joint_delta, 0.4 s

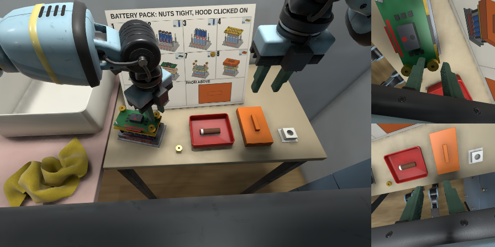R joints 119 45 -76 115 -82 103 71, 447 -193 1021, 1 1 -100, 0 -100 -1, 35. L joints 122 23 -102 101 -88 79 126, 478 67 895, 1 0 -100, 75 -66 1, 29. Torso joints 405. Base. Head -3 58. Camera 183 -3 1296, 53 -3 -84, -5 -100 0

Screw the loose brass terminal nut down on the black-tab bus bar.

L497501503501498502853484 B500500500 E500499
